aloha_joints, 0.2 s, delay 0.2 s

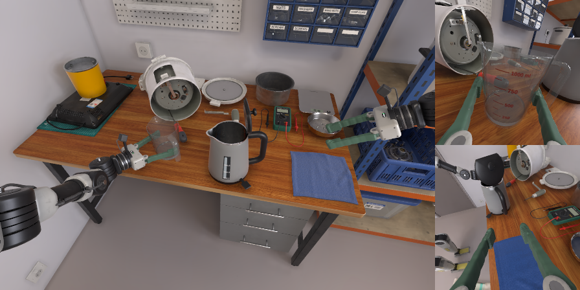R joints 115 28 -128 45 -2 61 -106, 771 -229 973, 9 79 -61, 99 -12 0, 60. L joints 68 30 -73 31 21 43 -112, 789 354 806, 80 -59 -12, -59 -80 0, 115. Torso joints 463. Camera 194 16 1457, 68 14 -71, 20 -98 0
[1.188, 0.529, -1.276, 0.538, 0.364, 0.753, -1.948, 0.93, 2.015, 0.494, -2.236, 0.780, -0.033, 1.073, -1.850, 0.49, 0.463]

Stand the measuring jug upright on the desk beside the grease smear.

[1.188, 0.532, -1.278, 0.544, 0.362, 0.749, -1.947, 1.00, 2.015, 0.494, -2.236, 0.780, -0.033, 1.072, -1.850, 0.49, 0.463]
